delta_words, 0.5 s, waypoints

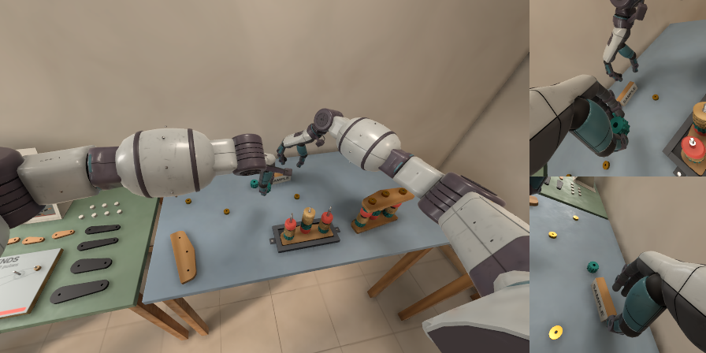R 120 609 720, 0 100 0, -91 0 41, 50, tips 21 23 153, 34 93 154, 9 93 155. L 2 529 499, 0 100 1, -19 1 -98, 31, tips 22 -32 153, 34 -82 154, 9 -83 154. Camera 1528, 0 70 72, 100 0 0

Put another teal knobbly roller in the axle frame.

R right 0 open 1t500500500i500500500m500500500 L right 87 down 12 near 79 tipnear 1 cw 7 close 15t501487497i499507498m500507498
